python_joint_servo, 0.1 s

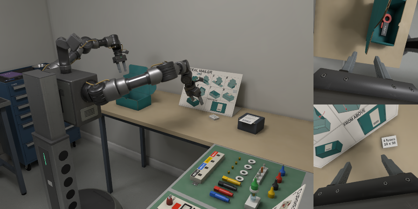R joints 113 46 -123 72 -61 1 -44, 687 -503 958, 43 -15 -89, -33 -94 0, 83. L joints 120 5 -144 44 -59 71 -133, 680 188 1080, -3 -29 -96, -100 1 3, 48. Torso joints 660. Base. Camera -800 -1356 1607, 72 59 -37, 62 -78 -3
right.servo_j([1.971, 0.795, -2.138, 1.253, -1.059, 0.018, -0.761])
right.gripper.move(0.083)
left.servo_j([2.103, 0.083, -2.513, 0.760, -1.035, 1.248, -2.323])
left.gripper.move(0.048)
torso.move(0.660)
base.move(0.000, 0.000, 0.000)

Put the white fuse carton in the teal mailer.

right.servo_j([1.935, 0.784, -2.195, 1.041, -0.998, 0.113, -0.886])
left.servo_j([2.101, 0.083, -2.514, 0.759, -1.034, 1.249, -2.323])
